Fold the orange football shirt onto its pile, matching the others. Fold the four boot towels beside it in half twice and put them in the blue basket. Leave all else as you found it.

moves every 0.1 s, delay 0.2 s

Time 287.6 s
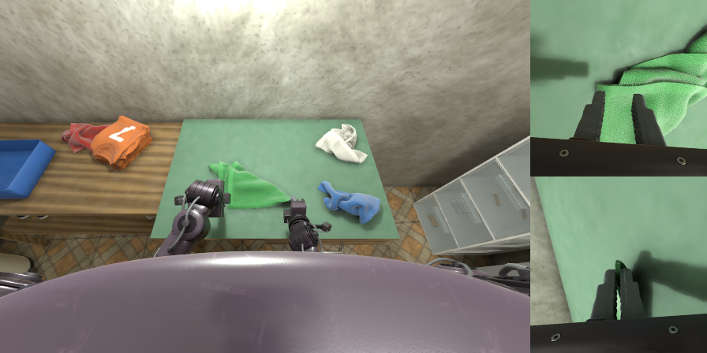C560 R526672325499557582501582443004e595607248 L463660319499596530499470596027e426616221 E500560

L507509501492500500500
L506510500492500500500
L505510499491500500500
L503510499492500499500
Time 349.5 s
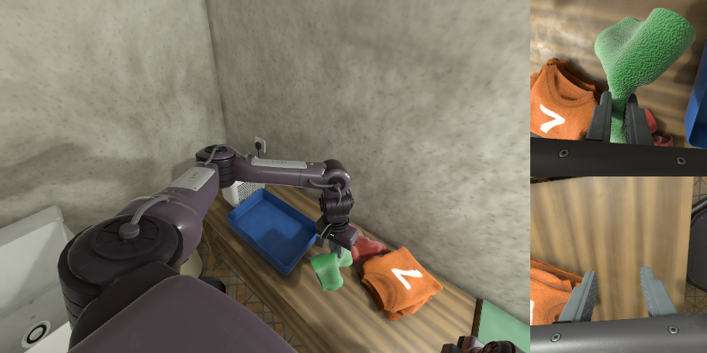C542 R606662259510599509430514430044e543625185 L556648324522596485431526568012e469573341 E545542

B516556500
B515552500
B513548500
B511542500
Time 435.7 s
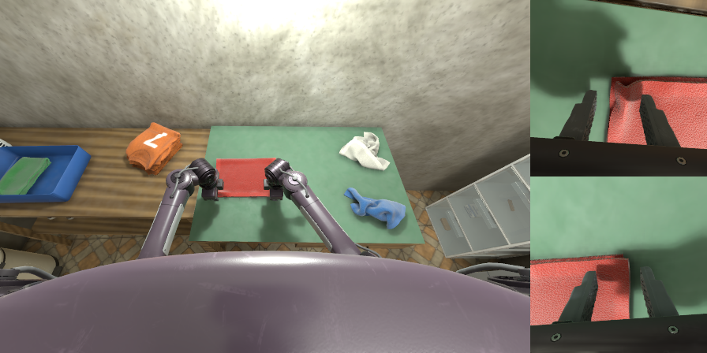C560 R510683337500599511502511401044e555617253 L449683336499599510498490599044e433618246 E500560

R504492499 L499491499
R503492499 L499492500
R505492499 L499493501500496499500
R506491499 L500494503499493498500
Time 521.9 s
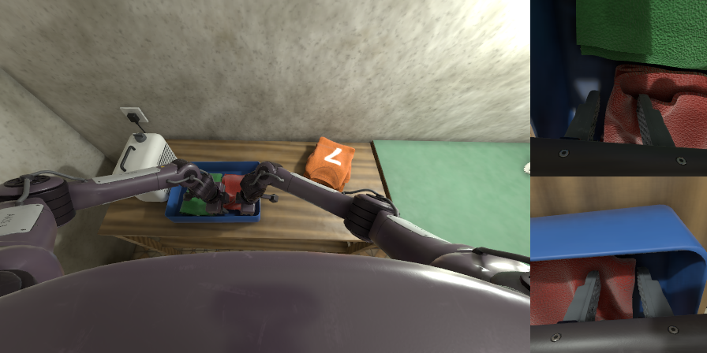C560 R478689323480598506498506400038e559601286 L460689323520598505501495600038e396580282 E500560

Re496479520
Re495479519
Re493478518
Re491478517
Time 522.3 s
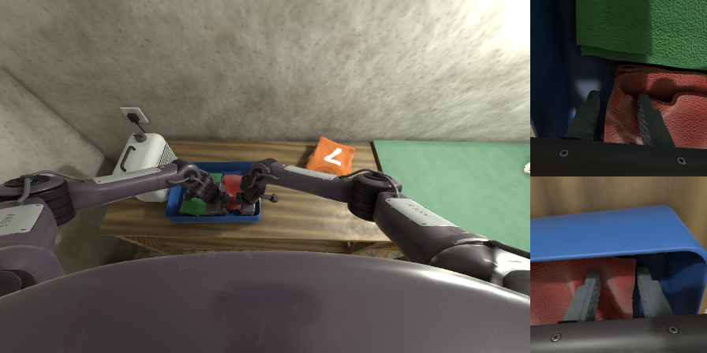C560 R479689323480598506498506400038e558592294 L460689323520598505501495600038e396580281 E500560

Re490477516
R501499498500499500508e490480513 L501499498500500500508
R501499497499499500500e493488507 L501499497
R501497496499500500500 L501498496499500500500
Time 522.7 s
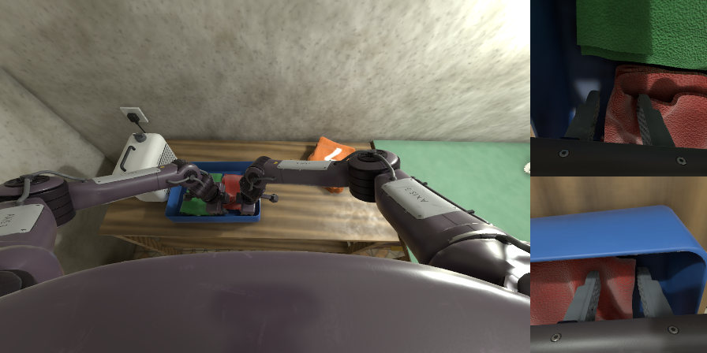C560 R479689323480598506499506400038e555582301 L460689323520598505501495600038e396580281 E500560

R501491497 L501493497
R501484498 L500488499
R502480499 L500485499
R502478499500500499500 L500484499500500501500
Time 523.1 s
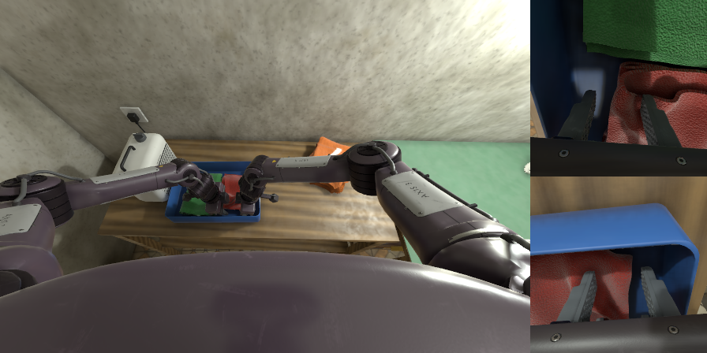C560 R479686322480598505499505400046e556580302 L460687322520598504501495600046e394579281 E500560

R502477499 L500483500
R502477500500500498500 L499482499500500501500
R503479499 L499481499500500502500
R504481499500500498500 L499482499e498490504
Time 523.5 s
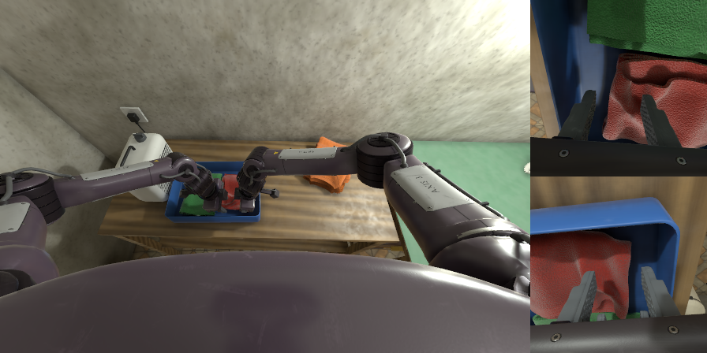C560 R479675322482598505499505400046e558575304 L459678322519598504501495600046e392576281 E500560

R507483499500500498500 L498483499500499502500
R510484500501500497500 L496483499500499502500
R515486499501500496500e506488504 L494484500501500503500
R519486499501500496500 L492484501502500504500
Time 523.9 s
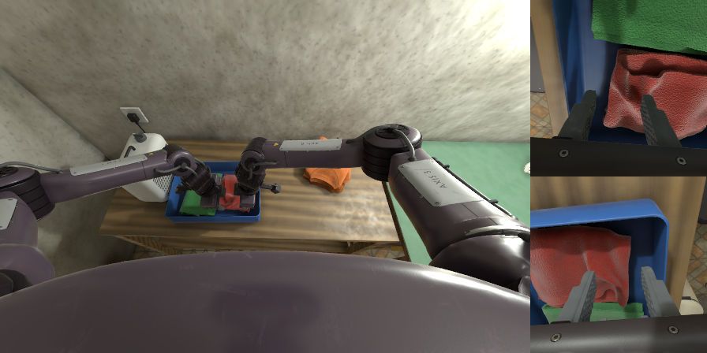C560 R483668322486599506499506400046e560572306 L457671322516599505500495600046e390572281 E500560

R523487500502501496500 L490485501502500504500
R527489500502501496500 L487487501502500505500
R528491500502500496500 L485488502502500505500
R528493500502500496500e513486502 L485489502503499505500
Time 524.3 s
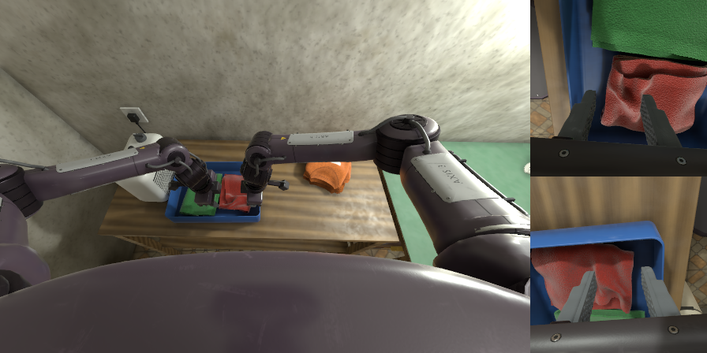C560 R491663322491599508499508400046e566567307 L453666323510599508501492600046e388569280 E500560

R528495500503500496500e512486502 L485491502503499505500
R527496500503501496500 L486492501502500505500
R524497499502501496500 L486493501502500504500
R520498500501500497500 L490494501502499503500
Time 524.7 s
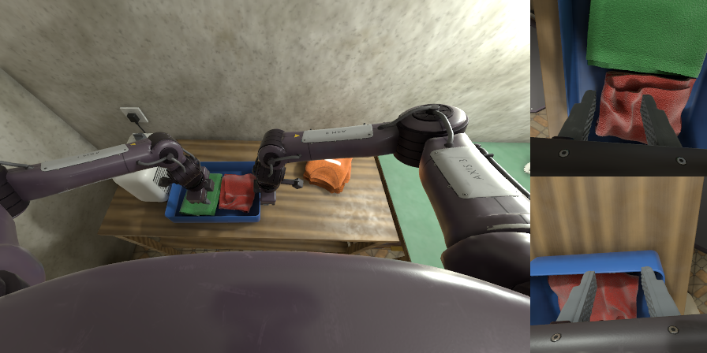C560 R503660323497599512499512401046e573562307 L446661324503599511501489599046e386566279 E500560

R512500500501500498500 L495497500
R504500499 L499499500501500501500
hold
hold
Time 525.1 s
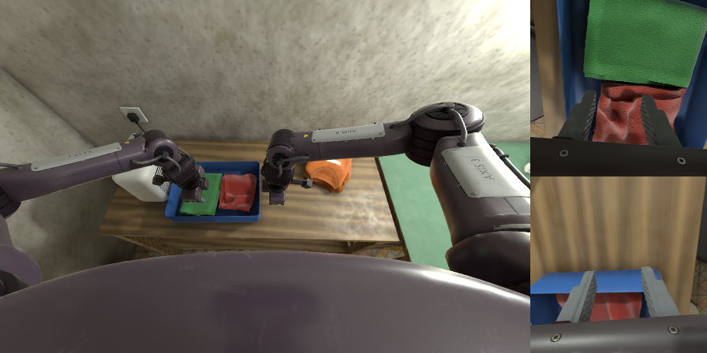C560 R508660323500599514499514401046e575561307 L443660325500599514500486599046e384565278 E500560

B500499500
B498494500
B496486500
B493476499
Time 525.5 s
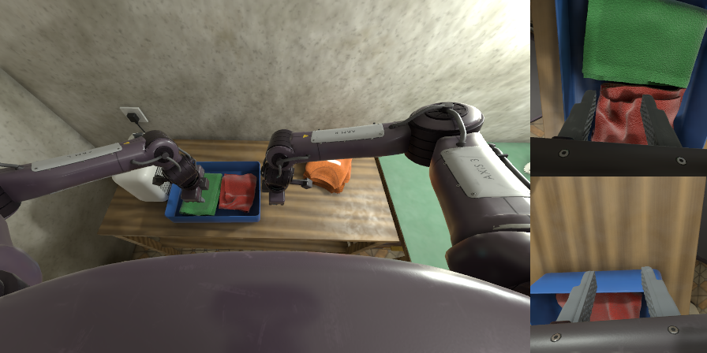C560 R509660323501599514499514401046e576561307 L443661325500599514501486599046e385565278 E500560

B490467499
B488459499
B486452498
B484446498
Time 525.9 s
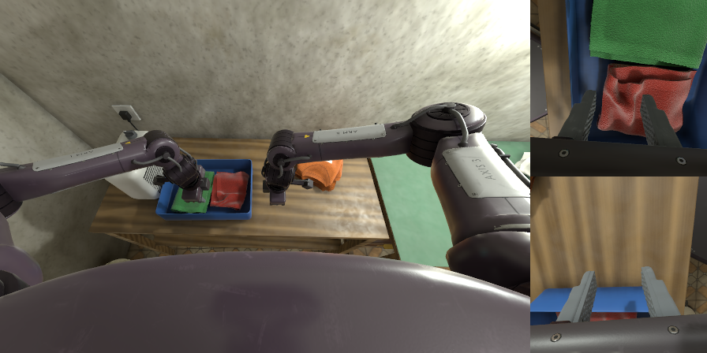C560 R509660323500599514499514401046e577561306 L444660325500599514501486599046e386565278 E500560

B483441498
B482438498
B482437498
B481436498
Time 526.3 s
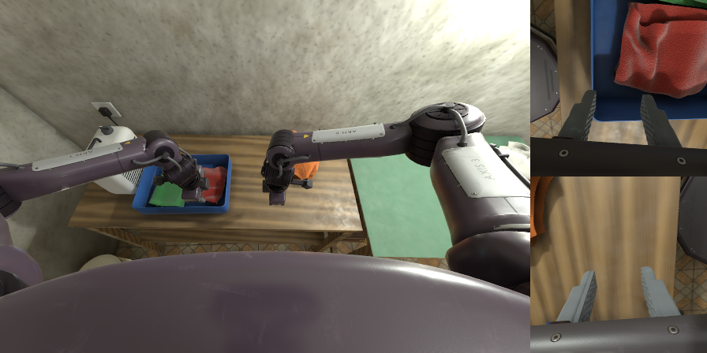C560 R509660323500599514499514401046e576561307 L443660325500599514501486599046e385565278 E500560

B482436498
B482438498
L500499499 B483442498
B485448498
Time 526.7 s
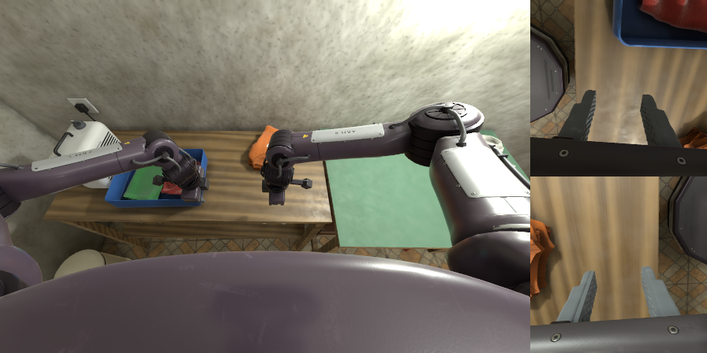C560 R508660323500599514499514401046e575561307 L443660325500599514501486599046e384565278 E500560

B487454499
B488461499
B491469499
B494478499
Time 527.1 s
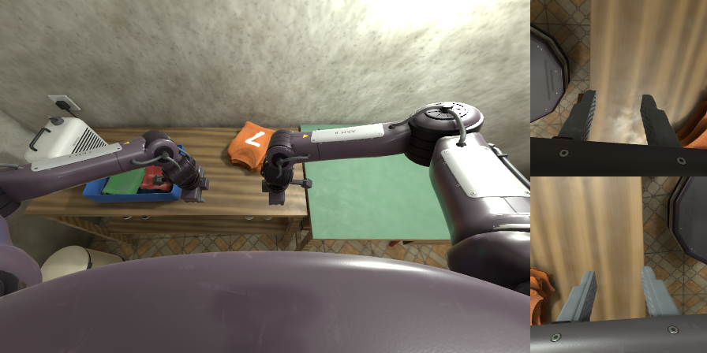C560 R508660323500599514499514401046e574561307 L442660325499599514501486599046e384565278 E500560

B496487500
B498495500
B500495500
B499489500
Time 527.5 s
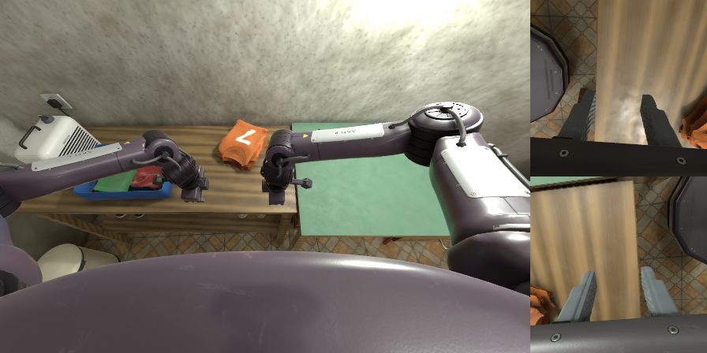C560 R508660323500599514499514401046e574561307 L442660325500599514501486599046e384565278 E500560

B498480501
B498472500
B497465500
B496460500
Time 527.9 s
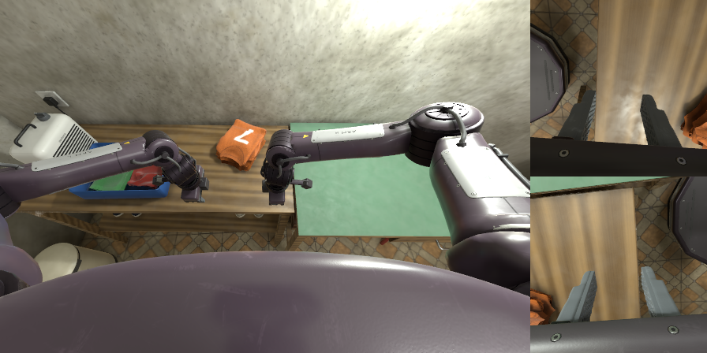C560 R510660323501599514499514401046e575561307 L444660325500599514501486599046e384565278 E500560

B496454501
B496449502
B496444502
B495441501
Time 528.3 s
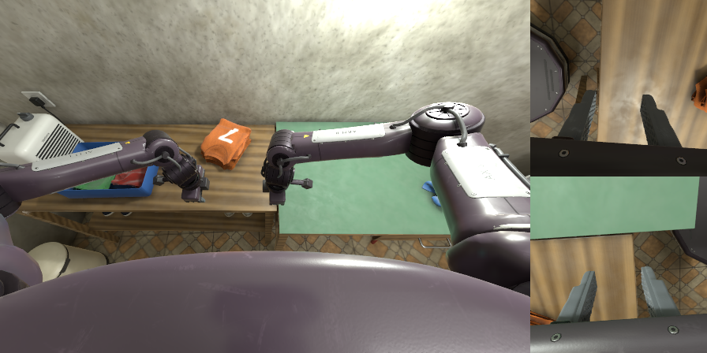C560 R509660323500599514499514401046e576561307 L443660325500599514501486599046e385565278 E500560

B494437501
B494434501
B495432501
B495432501
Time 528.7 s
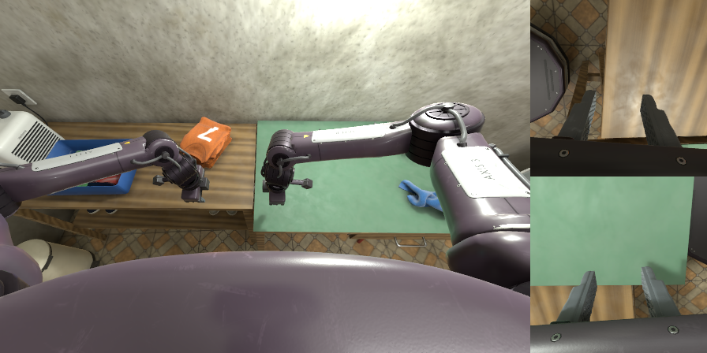C560 R509660323500599514499514401046e576561307 L443660325500599514501486599046e385565278 E500560

B494432501
B494433501
B494434502
B495436502
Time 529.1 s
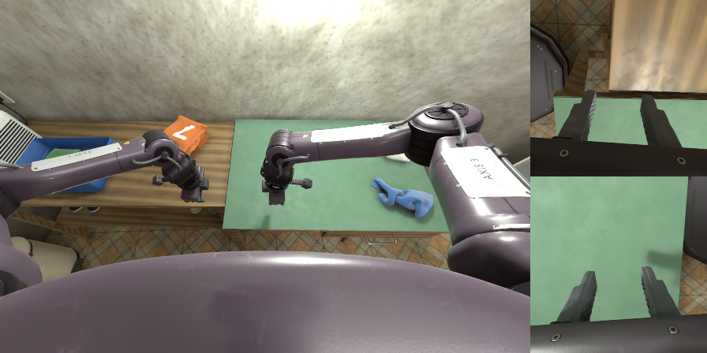C560 R508660323500599514499514401046e571561307 L443660325500599514501486599046e381565278 E500560

B495439501
B495443501
B495448501
B496453501
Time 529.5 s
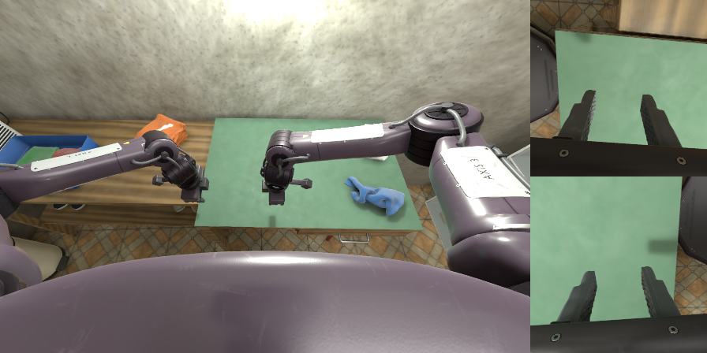C560 R508660323500599514499514401046e575561307 L442660325500599514501486599046e384565278 E500560

B497458501
B497464501
B497471500
B498478500
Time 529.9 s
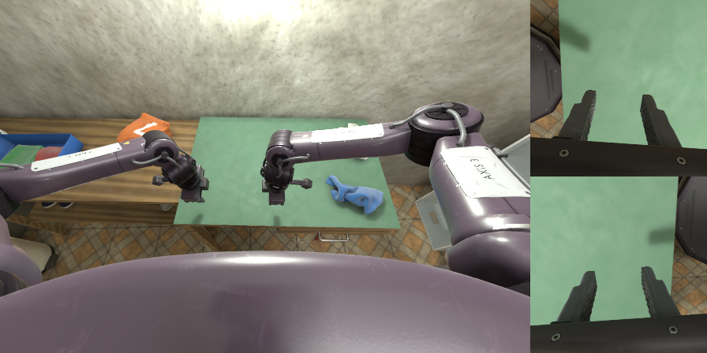C560 R508660323500599514499514401046e574561307 L442660325499599514501486599046e384565278 E500560

B499486500
B500493500
hold
hold
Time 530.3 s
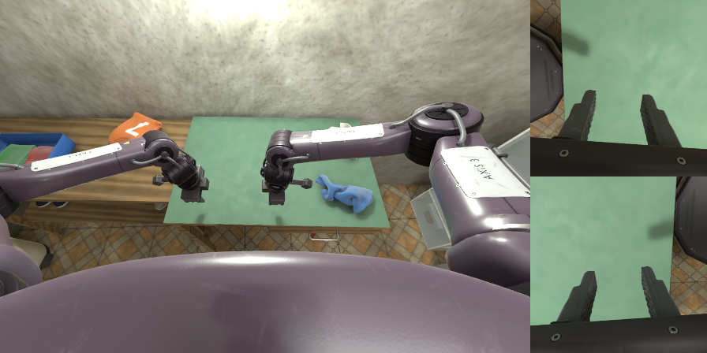C560 R508660323500599514499514401046e574561307 L442660325499599514501486599046e384565278 E500560

hold
hold
hold
hold
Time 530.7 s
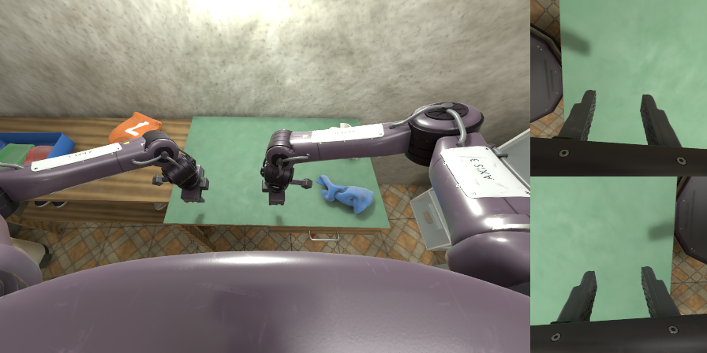C560 R508660323500599514499514401046e576561307 L443660325500599514501486599046e385565278 E500560

hold
hold
R501499500
R504499502500504500500
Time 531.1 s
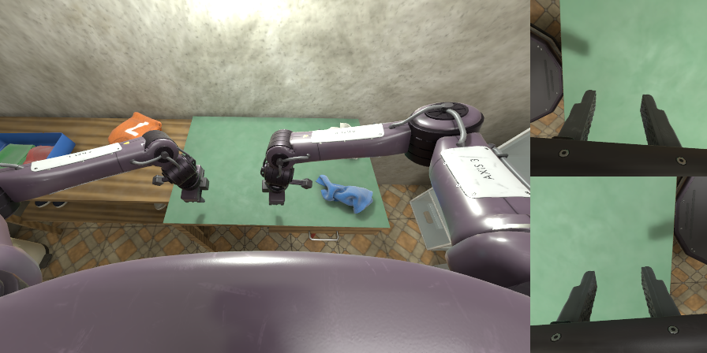C560 R508660323500599514499514401046e575561307 L443660325500599514501486599046e384565278 E500560

R507500504500507501500
R509500506500509502500
R510500507499510501500
R510500508499511501500
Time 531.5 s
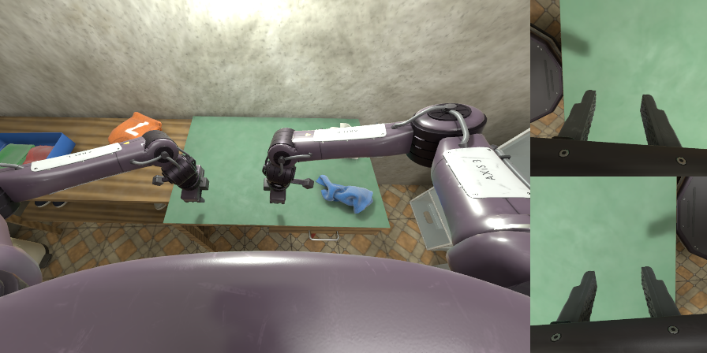C560 R511660326500599513488513402046e577562306 L443660325500599514501486599046e385565278 E500560

R510500508500512501500
R511500508500513502500
R512500509499513502500
R513501510499514501500
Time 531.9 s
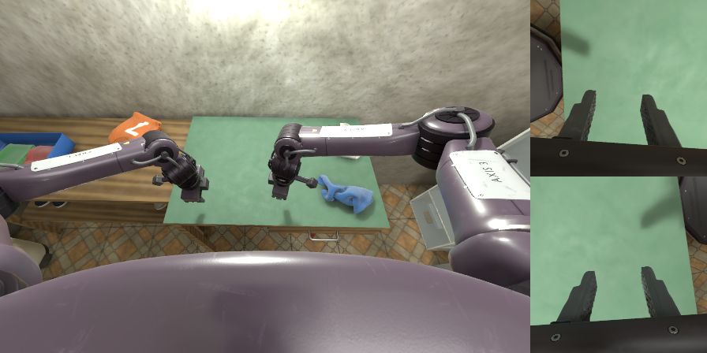C560 R515661329501599512472512405046e581563305 L443660325500599514501486599046e385565278 E500560

R513501509499515501500
R513502509500515502500
R513502510500515502500
R513502510499516501500
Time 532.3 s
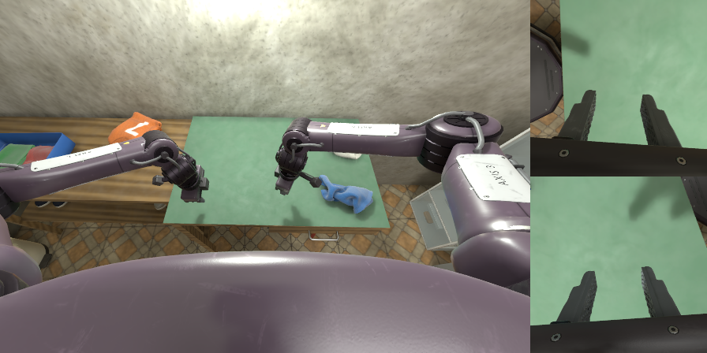C560 R521662334501599511449510415046e584564303 L443660325500599514501486599046e384565278 E500560

R514502510499517501500e500500500
R514502510499517501500
R514503511499517501484
R514504510499518501500
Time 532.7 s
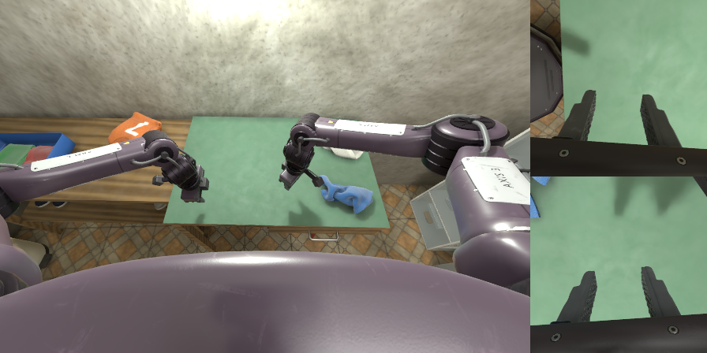C560 R526663339502600509431508428046e585564302 L443660325500599514501486599046e384565278 E500560

R514503510500518501500
R514503509500518501500
R514504509499518501500
R514504509499518501500
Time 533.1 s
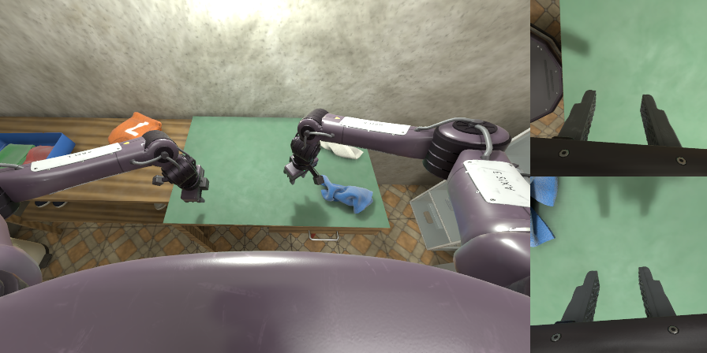C560 R533665344503600506412506453030e587566301 L443660325500599514501486599046e384565278 E500560

R513503509500518501500
R513504508499518500500
R513504507499518500500
R512504507499517500500
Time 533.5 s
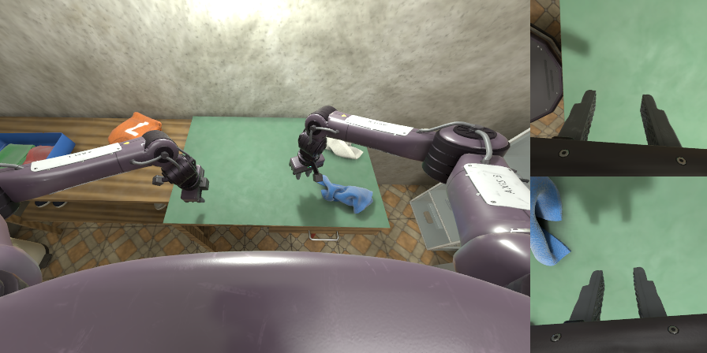C560 R538667348503600504403504476030e587568300 L443660325500599514501486599046e384565278 E500560

R513505507500517500500
R512505507500517500500
R512506506499517500500
R510506506499516500500e492503502
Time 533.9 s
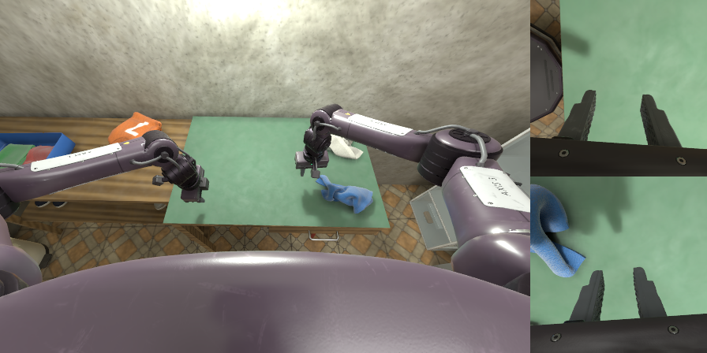C560 R543669351504600502400504503030e586570300 L443660325500599514501486599046e384565278 E500560

R510506506500516500500e492502503
R510506505500515500500
R510507504499515500500
R510507504499514499500
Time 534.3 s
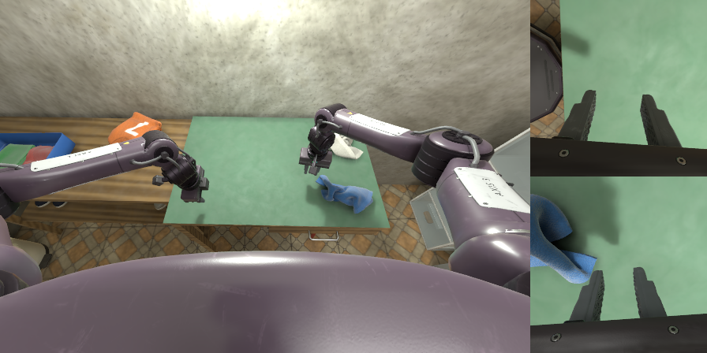C560 R547672355504600500404504527030e584572300 L443660325500599514501486599046e384565278 E500560

R509506504500513499500
R507506504500513500500
R507506503500512500500
R507506502499511499500
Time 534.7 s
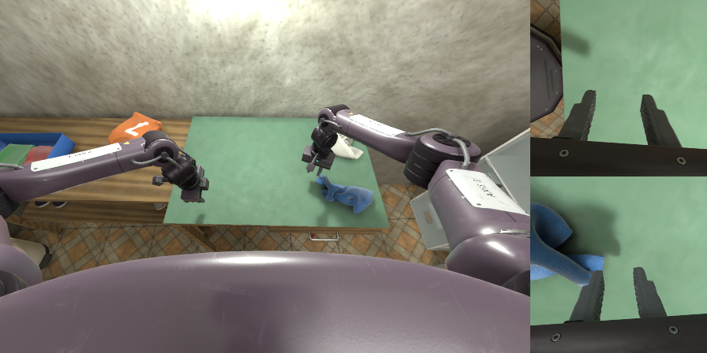C560 R551675357505600498412505547030e581574300 L443660325500599514501486599046e384565278 E500560

R507505501499510499500
R506504501500509500500
R505504501500508500500
R503502500500505499500
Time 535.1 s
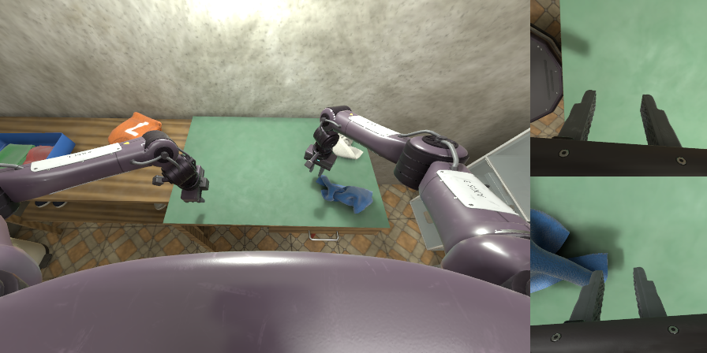C560 R554678358505600496420507560030e578576301 L443660325500599514501486599046e384565277 E500560

hold
hold
hold
R501502498
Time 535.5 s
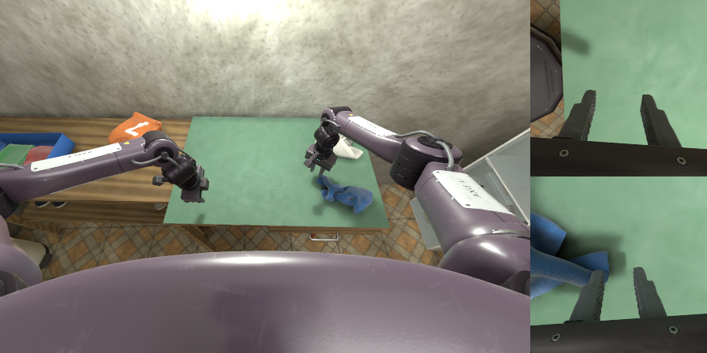C560 R555679359506600495423508564030e576576301 L443660325500599514501486599046e384565278 E500560

R500505497
R500507496500500501500
R501507496
R501508496
R500509496
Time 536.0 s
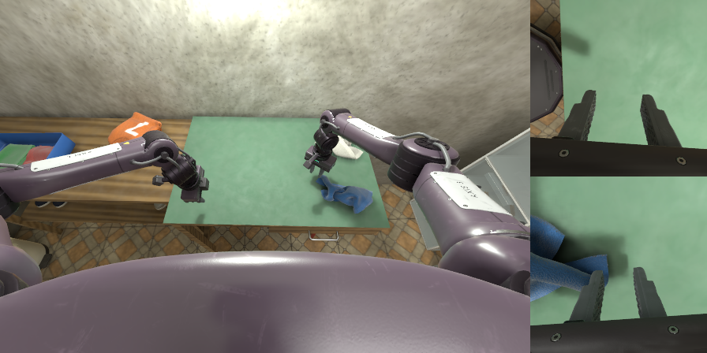C560 R555682358505600495423507563030e575577300 L443660325500599514501486599046e384565278 E500560

R501509494
R502508493
R505507493
R506505494
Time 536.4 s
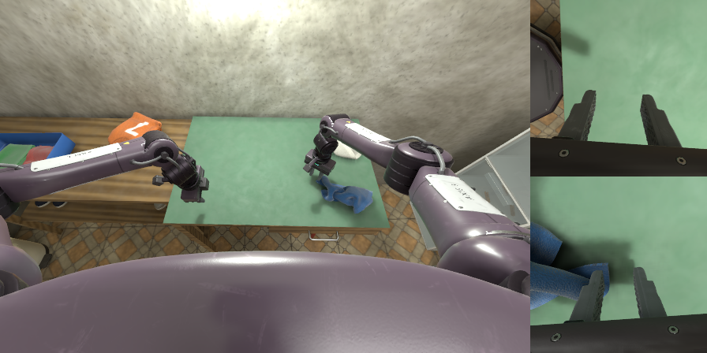C560 R555686357505600495423507563030e575580300 L443660325500599514501486599046e384565278 E500560

R507502493
R507500493
R507500493
R506500494
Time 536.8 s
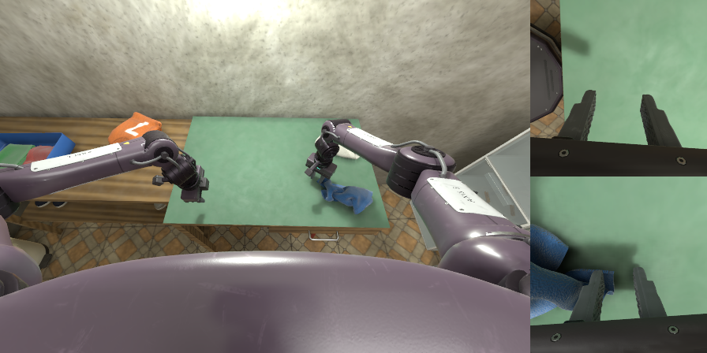C560 R557688354505600495423507563030e578580298 L443660325500599514501486599046e384565278 E500560

R503499496
hold
R501499498
hold
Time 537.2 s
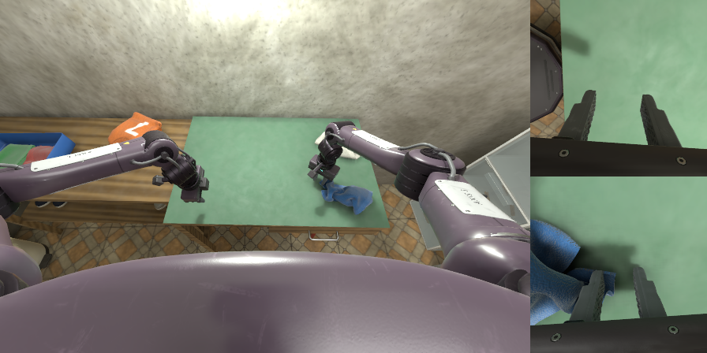C560 R559688353505600495423507563030e580580297 L443660325500599514501486599046e384565278 E500560

hold
hold
R500500498
R500501498
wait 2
R500500499
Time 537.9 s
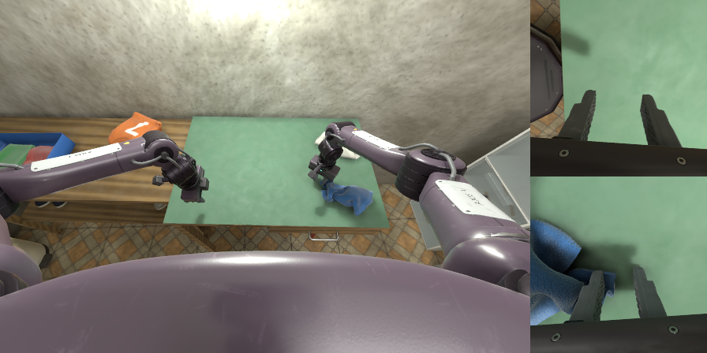C560 R559689353505600495423507563030e580581297 L443660325500599514501486599046e384565278 E500560

R497500499
R493500499
R491500499
R491500499
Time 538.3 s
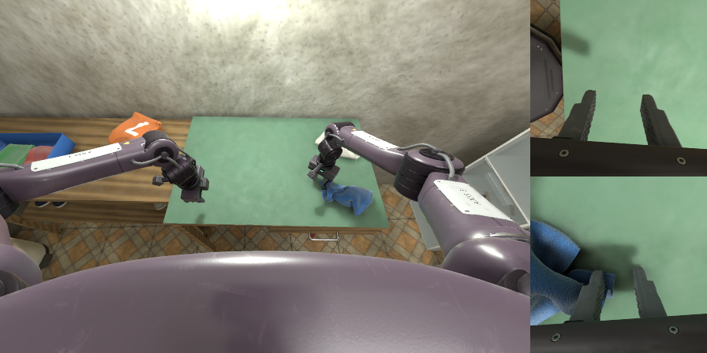C560 R557689353505600495423507563030e578581298 L443660325500599514501486599046e384565278 E500560

R491500498
R491500498
R490500498
R490501498
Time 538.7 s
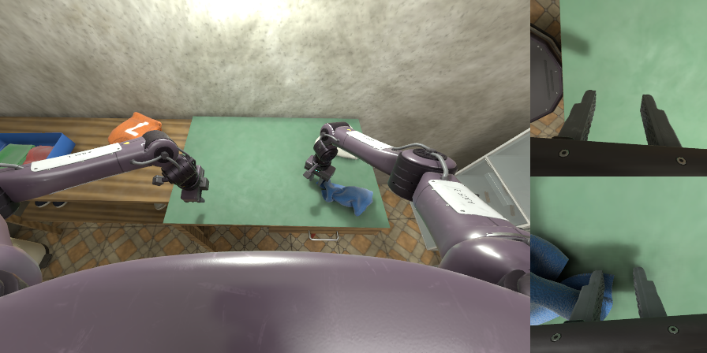C560 R554689353505600495423507563030e576582298 L443660325500599514501486599046e384565278 E500560

R491501499
R491501499
hold
hold
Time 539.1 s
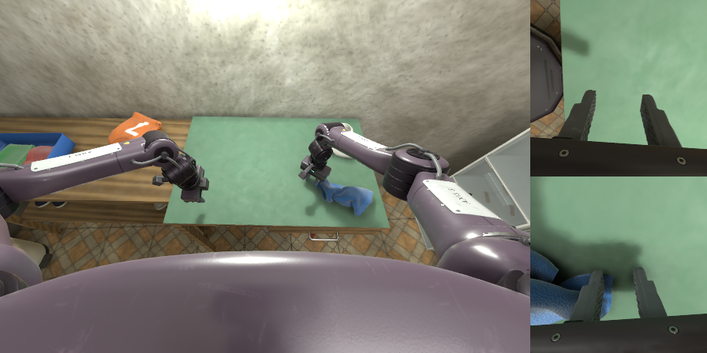C560 R550690353506600495423507564030e573582299 L443660325500599514501486599046e384565278 E500560

hold
R500498498
R500496498
R500495498
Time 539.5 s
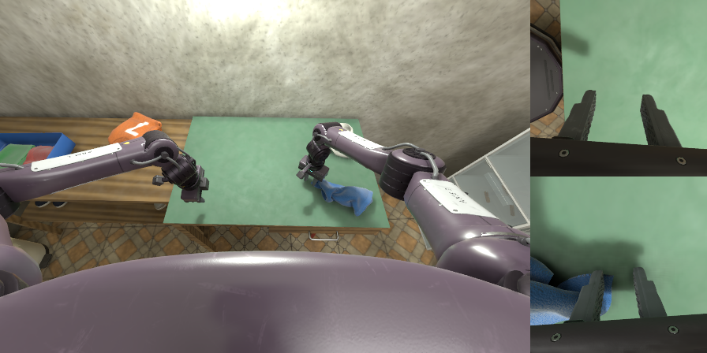C560 R549690353506600495423507563030e573582299 L443660325500599514501486599046e384565278 E500560

R501494499
hold
hold
R500499498
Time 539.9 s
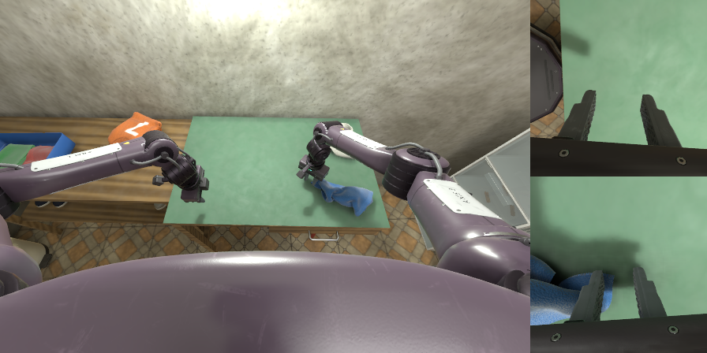C560 R549688353505600495423507563030e575581299 L443660325500599514501486599046e384565278 E500560

hold
R501499498
R502498498501503500500
R502498498501505500500
R503498498500506500500
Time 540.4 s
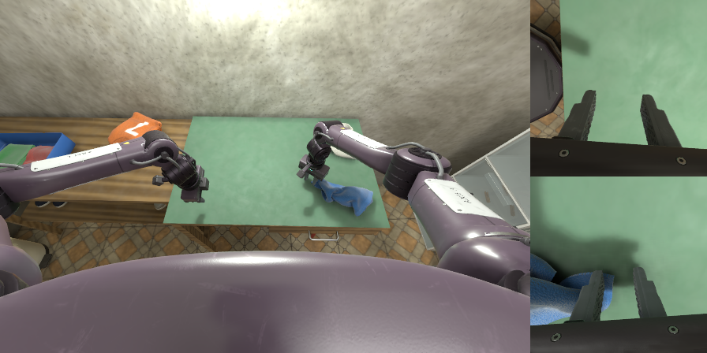C560 R549688353505600496424507565030e575581298 L443660325500599514501486599046e384565278 E500560

R504499497500506500500
R506499497500504500500
R507499496500503500500
R508501496
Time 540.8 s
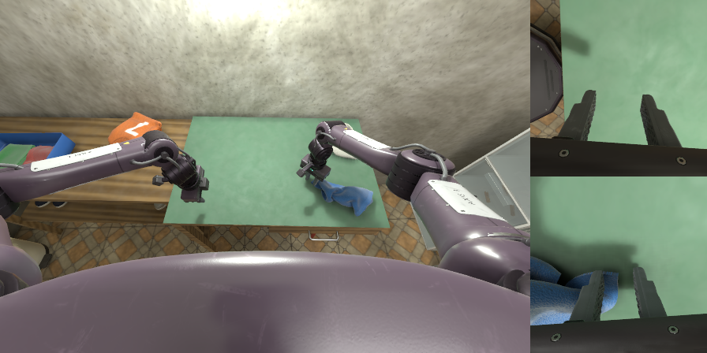C560 R551687352505600495430507571030e577582298 L443660325500599514501486599046e384565278 E500560

R508502496
R505501497
hold
hold
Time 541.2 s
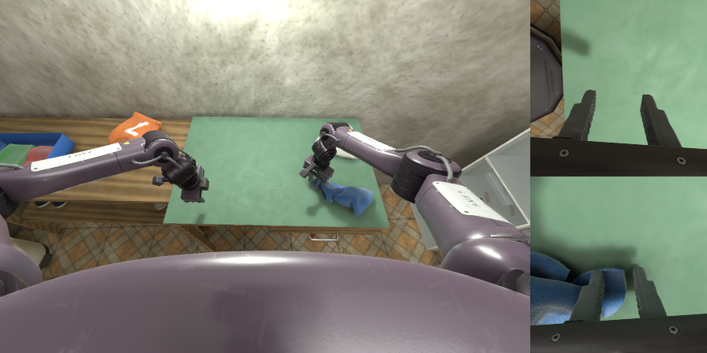C560 R553688351505600495431507572030e579582297 L443660325500599514501486599046e384565278 E500560

hold
R500500499
R501502499
R501503498
R500502498
R500502498
